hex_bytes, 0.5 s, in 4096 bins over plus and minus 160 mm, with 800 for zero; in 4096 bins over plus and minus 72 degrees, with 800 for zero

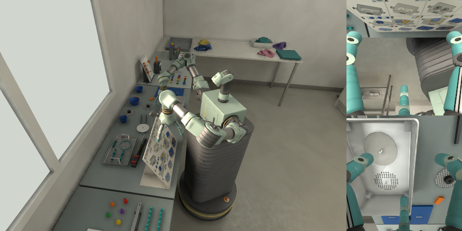R -68 1009 1426, 0 100 0, -78 0 63, 112, tips 0 -64 147, 55 32 147, -56 32 146. L -19 800 845, 0 100 0, -36 0 93, 142, tips 0 82 147, 71 -41 147, -71 -41 147. Base. Camera 1143, 1 63 78, 100 -2 0

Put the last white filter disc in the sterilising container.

B4C8416E3800800C3A2F48007DF8058158157FE7EF8107FF7FA7FD7F5800800800000800800800800800800800800800800800800
